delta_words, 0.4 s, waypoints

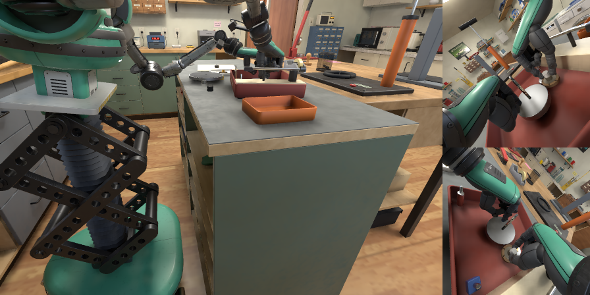R 161 150 825, 2 100 3, 70 -3 72, 4, tips 14 32 125, 16 59 127, 6 44 74, -10 41 66, -21 39 60. L 164 160 925, 40 91 -13, -86 42 28, 0, tips 21 -44 80, 17 -49 125, 6 -44 74, -10 -40 67, -22 -39 60. Base. Camera 1057, 1 47 88, 100 -1 0

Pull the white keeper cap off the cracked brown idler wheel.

R right 2 down 2 away 1 tipaway 0 close 4t503527490i504477489m500500495r500500495l501501496 L right 1 down 14 tipleft 1t500500500i500502499m500499500r500500500l500500500 B500500500
